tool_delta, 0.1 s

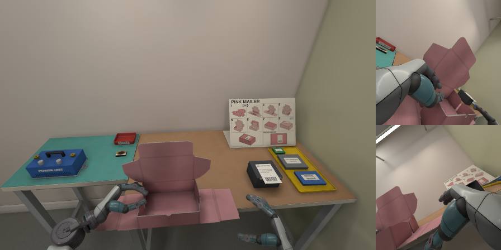R 228 657 368, -85 15 51, 37 -52 77, 119, tips 21 -13 152, 30 130 153, 6 130 155. L -179 601 410, 97 21 10, 4 27 -96, 14, tips 25 -46 151, 30 -76 154, 7 -84 155. Base. Head 9 32. Camera 686, 0 53 85, 100 0 0

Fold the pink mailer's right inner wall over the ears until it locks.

R495505507499500499495t500508501i500494501m500497499 L492503503499500497502t496505501i500499500m498506498 B500500500
